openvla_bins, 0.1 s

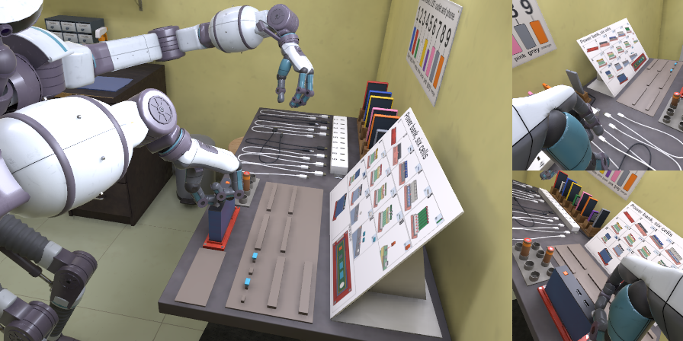R -80 70 820, 2 85 52, 95 -18 26, 0, tips 24 49 134, 28 66 136, 9 55 93. L 99 -221 1206, -25 93 28, -73 -37 58, 30, tips 21 -32 153, 30 -83 155, 6 -83 154. Base. Camera 578, 4 -87 -50

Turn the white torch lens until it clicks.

128 129 129 128 128 128 0 128 128 128 128 127 128 128 128 128 128 128 128 128 128 128 65 128 128 128 128 128 128 128 128 128 128 128 128
